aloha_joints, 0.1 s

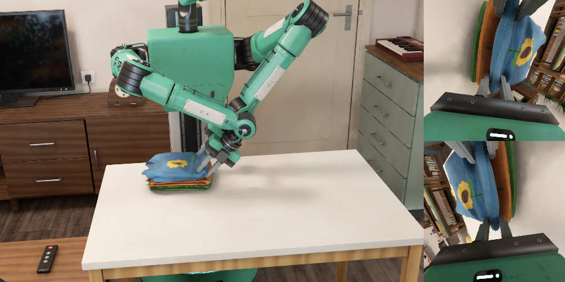R joints 98 -2 -117 80 104 -105 -94, 533 -21 847, -14 -63 -77, 10 76 -64, 23. L joints 121 17 -145 127 112 2 67, 407 -5 846, -4 -64 -77, -8 -76 64, 23. Torso joints 554. Base. Camera 2010 -204 1586, -91 13 -39, 15 99 -3
[2.112, 0.301, -2.530, 2.224, 1.963, 0.032, 1.178, 0.21, 1.713, -0.041, -2.042, 1.397, 1.815, -1.832, -1.635, 0.20, 0.554, 0.000, 0.000, 0.000]

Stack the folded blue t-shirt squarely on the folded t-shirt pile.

[2.094, 0.357, -2.519, 2.228, 1.938, -0.008, 1.161, 0.21, 1.704, -0.068, -2.036, 1.362, 1.815, -1.840, -1.640, 0.20, 0.554, 0.000, 0.000, 0.000]
